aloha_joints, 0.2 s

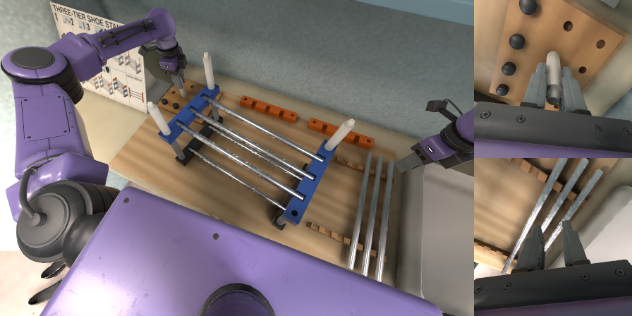R joints 151 57 21 111 90 83 -29, 460 -341 174, 0 0 -100, 59 -81 0, 27. L joints 101 54 65 67 -50 -93 -42, 588 435 103, 0 1 -100, 98 18 0, 21. Torso joints 738. Base. Head 20 64. Camera 109 21 633, 41 15 -90, 34 -94 0
[1.760, 0.946, 1.133, 1.177, -0.879, -1.619, -0.726, 0.22, 2.640, 1.000, 0.371, 1.943, 1.567, 1.452, -0.505, 0.29, 0.738, 0.000, 0.000, 0.000, 0.349, 1.115]

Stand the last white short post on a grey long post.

[1.815, 0.969, 1.125, 1.218, -0.856, -1.671, -0.689, 0.00, 2.641, 1.000, 0.370, 1.944, 1.566, 1.452, -0.505, 0.29, 0.738, 0.000, 0.000, 0.000, 0.349, 1.115]
